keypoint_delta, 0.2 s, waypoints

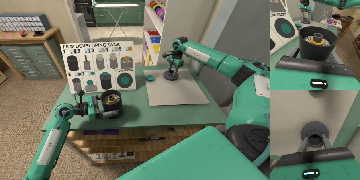R 270 483 663, -1 100 0, -43 0 90, 50. L -119 462 353, 89 26 38, 39 1 -92, 98. Camera 1367, 0 71 70, 100 0 0

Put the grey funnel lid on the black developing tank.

R500500500494501513505501488 L500501500496500511505500489
